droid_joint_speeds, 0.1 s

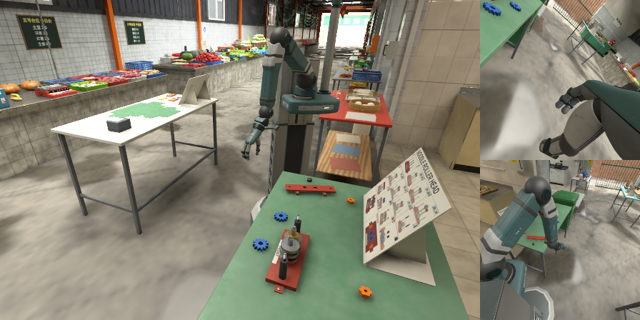R joints 53 44 130 -31 0, 341 -351 72, 0 1 -100, 59 -80 -1, 60, tips 15 9 124, 24 84 125, 6 84 125. Torso joints 729. Base. Camera 1577 -564 652, -89 11 -44, 12 99 1

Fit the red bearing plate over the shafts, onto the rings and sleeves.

[0.00, 0.00, 0.00, 0.00, 0.00, 0.38, 0.000, 0.000, 0.000, 0.000, 0.000, 0.000, 0.000, 0.000, 0.000, 0.000, 0.151, 0.004, 0.56]
